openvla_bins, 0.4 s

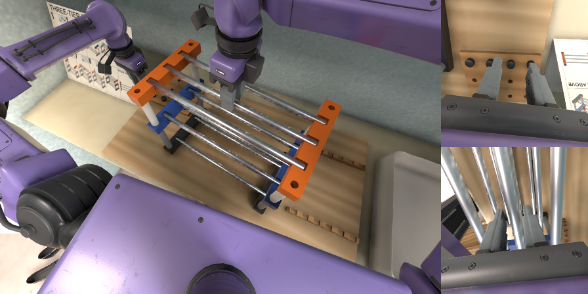R 26 -108 389, -1 44 90, 56 -75 37, 27. L -285 -229 628, 0 43 90, -84 -49 24, 38. Base. Head 20 64. Camera 634, 0 -44 -90

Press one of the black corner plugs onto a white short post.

151 121 92 127 133 134 182 172 131 170 144 127 107 102 128 128 128 128 128
